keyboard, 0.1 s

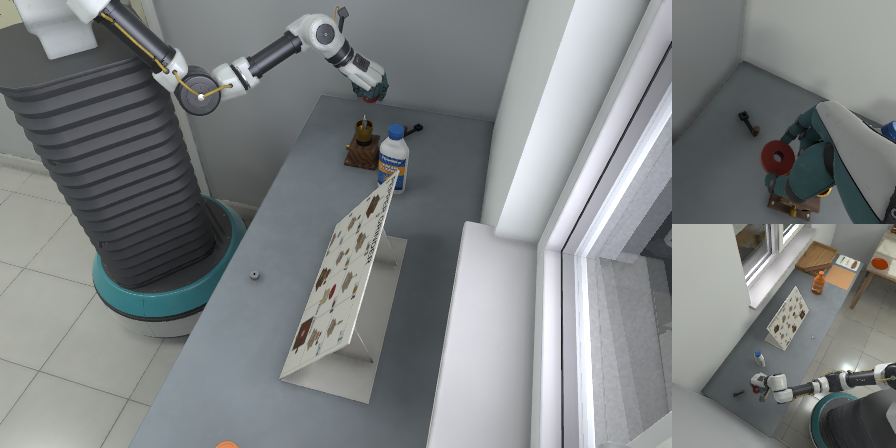R 76 725 1079, 9 97 24, 94 -1 -34, 25, tips 15 18 124, 15 72 125, 7 45 63, -10 41 57, -22 41 52. Base. Camera 873, -1 75 66, 100 2 0

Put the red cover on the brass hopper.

> a9 r8 s19 e2 x15
